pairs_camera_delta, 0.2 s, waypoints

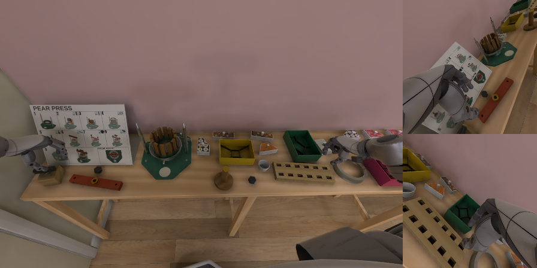R 548 100 759, 1 65 76, -16 -75 64, 19, tips 15 26 135, 16 75 135, 7 47 80, -11 43 71. L -531 99 636, 0 67 74, -48 65 -58, 48, tips 13 -18 134, 24 -83 136, 6 -83 135, -11 -84 131. Base. Head -15 48. Camera 1598, 0 -67 -75

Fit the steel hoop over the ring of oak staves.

R: position x=+60 y=+13 z=+15 rotation rx=-0.6 ry=+2.3 rz=+2.6 grip=-1 thumb thumb_x=+0 thumb_y=+0 thumb_z=+0 index index_x=+0 index_y=+0 index_z=+0 middle middle_x=+0 middle_y=+1 middle_z=+0 ring ring_x=+0 ring_y=+0 ring_z=+0 | L: position x=-1 y=+0 z=+1 rotation rx=+0.0 ry=+0.3 rz=+0.4 grip=+1 thumb thumb_x=+0 thumb_y=+0 thumb_z=+0 middle middle_x=+0 middle_y=+0 middle_z=+0 ring ring_x=+0 ring_y=-1 ring_z=+0 | base forward=+0 left=+0 turn_left=+0.0 | head pan=+0.2 tilt=+0.0
